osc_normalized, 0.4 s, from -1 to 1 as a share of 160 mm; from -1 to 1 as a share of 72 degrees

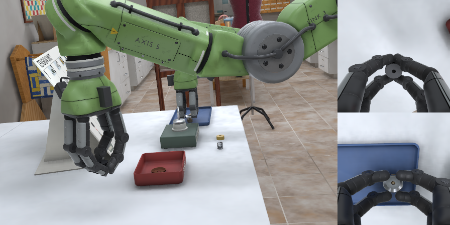R 493 -291 928, 0 0 -100, 0 100 0, 8, tips 19 -13 130, 18 11 130, -18 10 130, -18 -11 130. L 583 317 1017, 0 0 -100, -61 -79 0, 0, tips 19 6 146, 18 -7 146, -18 -6 146, -18 6 146. Base. Camera 356 984 1262, 15 -96 -24, -99 -13 -10

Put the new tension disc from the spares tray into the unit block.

[-0.001, 0.020, 0.239, 0.000, 0.000, 0.000, 1.00, 0.000, 0.000, 0.000, 0.000, 0.000, 0.000, 0.000, 0.000, 0.000, 0.000, 0.000, 0.000, 0.000, 0.000, 0.000, 0.000, 0.000, 0.000, 0.99, 0.000, 0.000, 0.000, 0.000, 0.000, 0.000, 0.000, 0.000, 0.000, 0.000, 0.000, 0.000, 0.000, 0.000, 0.000]
